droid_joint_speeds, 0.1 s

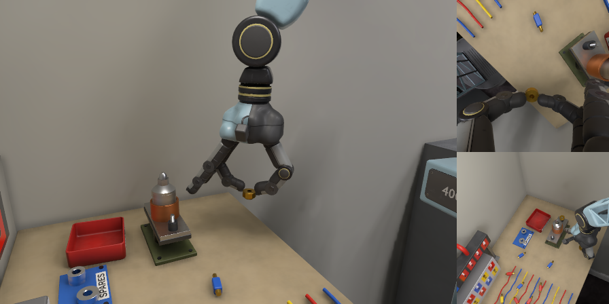R joints 40 17 11 132 -6 30 9, 471 -235 111, 3 -1 -100, 83 -55 3, 19, tips 0 -24 158, 30 107 171, 0 18 159, -30 107 171. Torso joints 502. Camera 665 325 368, -25 -92 -29, -97 26 0

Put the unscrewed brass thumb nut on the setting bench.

[-0.12, 0.39, -0.13, 0.09, -0.34, -0.47, 0.36, 0.97, 0.000, 0.000, 0.000, 0.000, 0.000, 0.000, 0.000, 0.000, 0.000, 0.000, 0.000, 0.000, 0.004]
